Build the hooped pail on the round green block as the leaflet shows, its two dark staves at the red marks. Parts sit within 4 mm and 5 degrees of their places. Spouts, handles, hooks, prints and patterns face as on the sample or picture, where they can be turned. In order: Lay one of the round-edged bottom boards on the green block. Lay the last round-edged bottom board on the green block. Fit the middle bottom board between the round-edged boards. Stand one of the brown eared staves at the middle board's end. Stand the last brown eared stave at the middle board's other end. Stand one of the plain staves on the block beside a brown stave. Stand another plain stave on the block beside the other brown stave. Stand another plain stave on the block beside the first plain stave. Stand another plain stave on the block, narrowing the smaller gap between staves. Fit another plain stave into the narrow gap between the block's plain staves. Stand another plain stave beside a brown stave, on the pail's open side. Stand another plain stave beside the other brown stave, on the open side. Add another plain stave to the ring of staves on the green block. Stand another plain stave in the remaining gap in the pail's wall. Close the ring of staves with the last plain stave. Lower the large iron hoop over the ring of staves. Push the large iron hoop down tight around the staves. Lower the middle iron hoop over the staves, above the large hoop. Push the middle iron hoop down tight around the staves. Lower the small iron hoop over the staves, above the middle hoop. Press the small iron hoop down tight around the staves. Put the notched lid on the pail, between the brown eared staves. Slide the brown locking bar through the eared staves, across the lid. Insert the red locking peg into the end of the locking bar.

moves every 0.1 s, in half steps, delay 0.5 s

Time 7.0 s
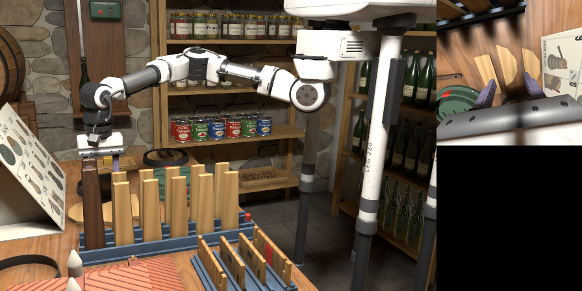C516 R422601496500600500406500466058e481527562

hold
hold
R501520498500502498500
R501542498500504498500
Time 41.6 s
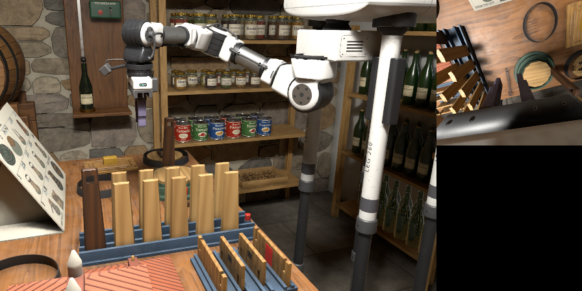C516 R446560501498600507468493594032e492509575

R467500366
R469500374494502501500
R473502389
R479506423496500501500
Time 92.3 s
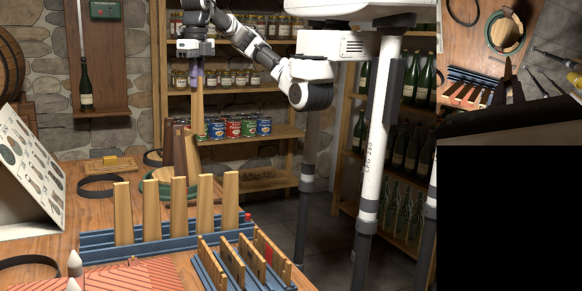C516 R485537539502600501569498572012e535507611

R500620502502522500500
R500602500500518500500e498542509
R500572498500512500500e498534509
R500544500e499520504
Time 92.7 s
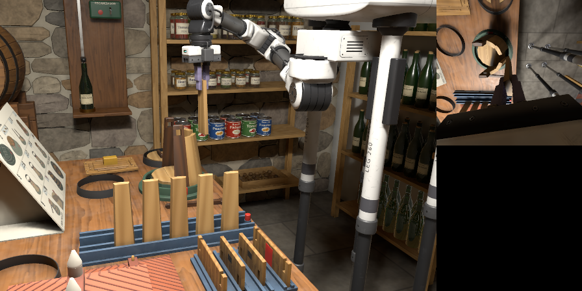C516 R487550557503600501587497549012e549515618

R500518500e498508500
hold
hold
hold
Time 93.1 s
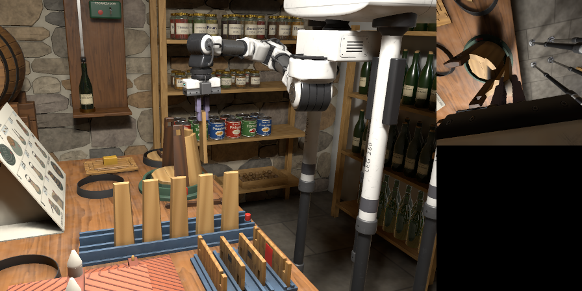C516 R487573558503600501594497535012e549523621

R500500500
hold
hold
R489500497
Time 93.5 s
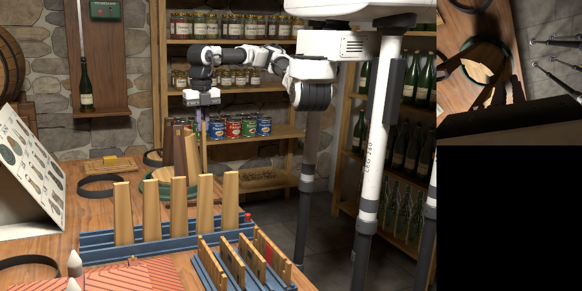C516 R487577558503600501594497534012e549525621

R478504493502502500500
R478514493503502497500
R485524496503500495500
R489528497502500493500
R489530497504500491500
R486526495503500489500
R488520495504500491500
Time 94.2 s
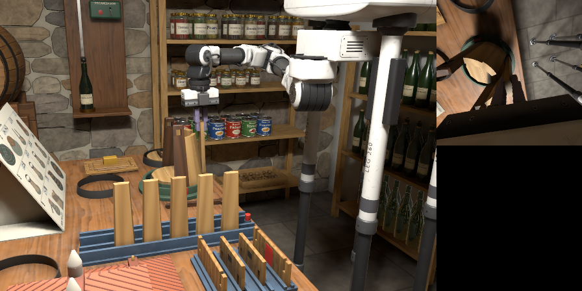C516 R484577557503600502594496533012e545524620

R493510498502500493500
hold
R500500500500500500500
hold
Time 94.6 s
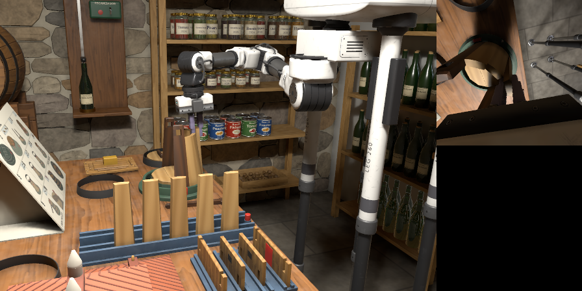C516 R482583556509599504594490533012e538525618

hold
R500500500500500500512
hold
hold
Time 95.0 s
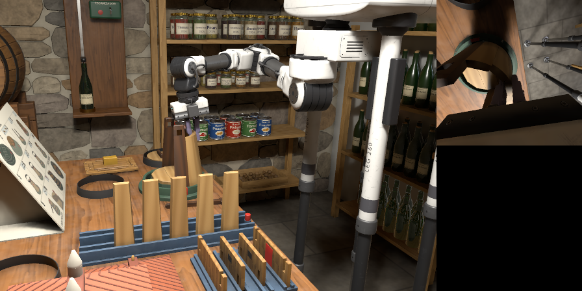C516 R481585556513599506593486533012e536525617

hold
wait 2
R498488499
R493462498
R492430494498494500500
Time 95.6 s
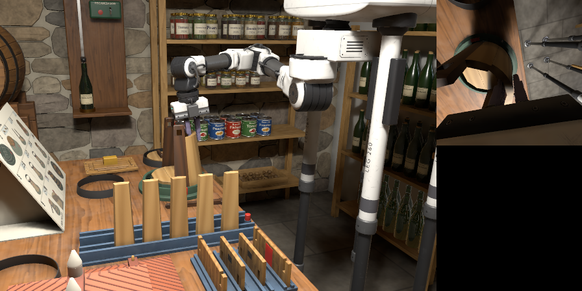C516 R481585556513599506593486533024e536525617

R497400488496482501500e495466489
R502396465494466501508
R507416428494450501500
R513452394492442502500
R516486373492440502500
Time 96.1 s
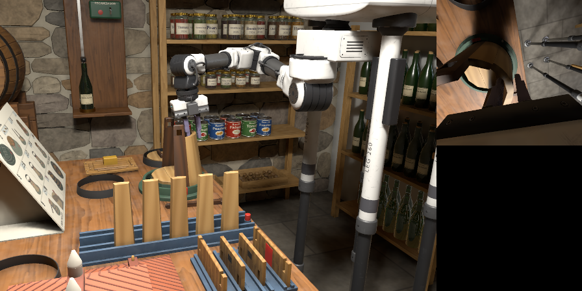C516 R480580555513599506593486533024e535522617

R518508364492440502500
R518516362492442502500
R519518359493444504500e396508420
R517516360493444504500
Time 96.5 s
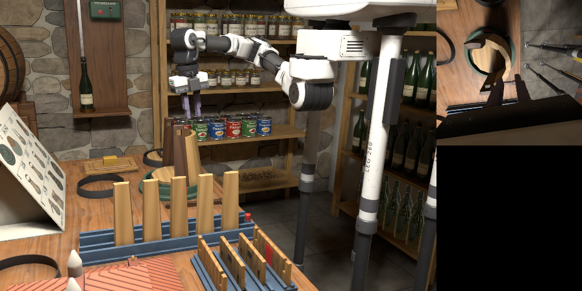C516 R481562545510599505581489557024e528516612

R518516362495442503500
R518518362495442503500
R518518362495444503500
R518518362495444505500e432510372
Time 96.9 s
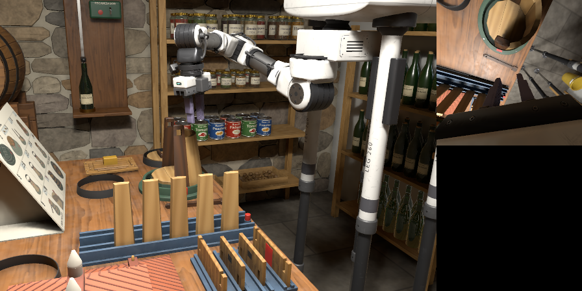C516 R484563518507600504551493586032e508516598

R516516371495446505500e445512375
R515516385497452505500e458512387
R508518416497464503500
R505524453499476502500
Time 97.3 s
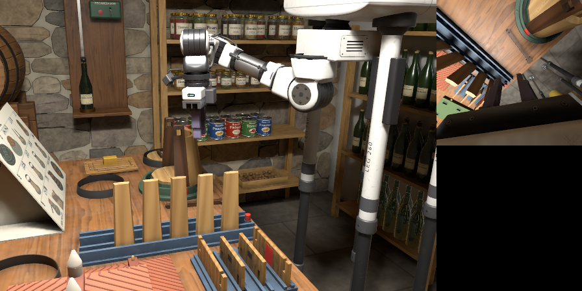C516 R488566490503600503513497599032e490516575

R500520484498488500500
R500510498
R498502500
hold
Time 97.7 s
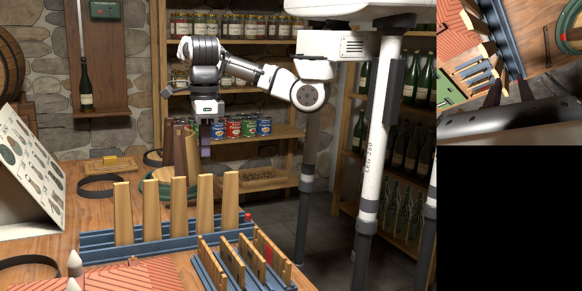C516 R491569465500600501477499597032e480518552

hold
hold
R500518500
R500538500
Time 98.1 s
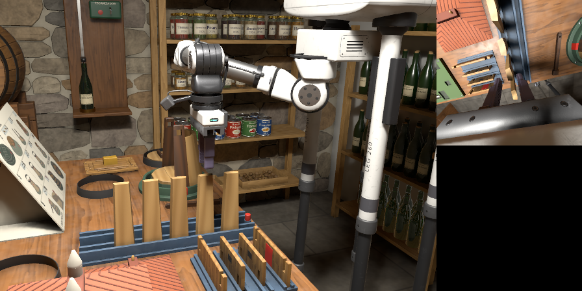C516 R492572461500600500470499595032e480520550

R499554502500502500500
R498554500
R500546500
R502532500
R500516500
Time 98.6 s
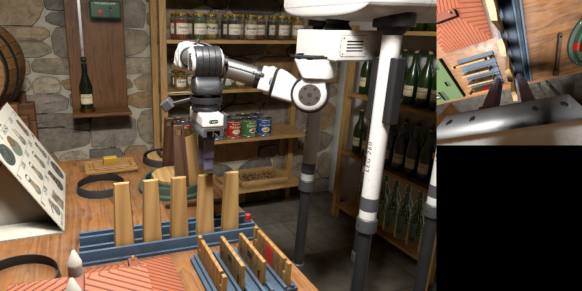C516 R492576461500600500470500595032e479521551

hold
hold
R500500500500500502468
hold
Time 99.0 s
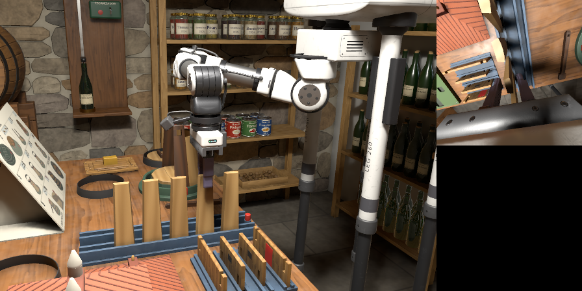C516 R491585461500600500471500596032e478525551

hold
hold
hold
hold
hold
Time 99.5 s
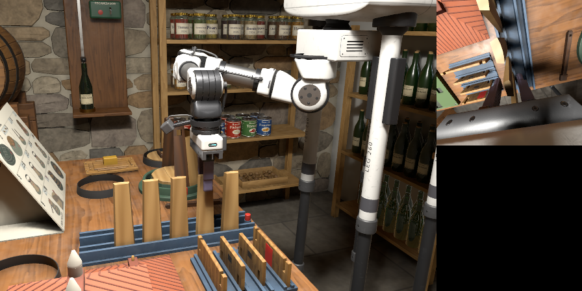C516 R491586461499600500471499596032e478525550

hold
hold
hold
R500476500
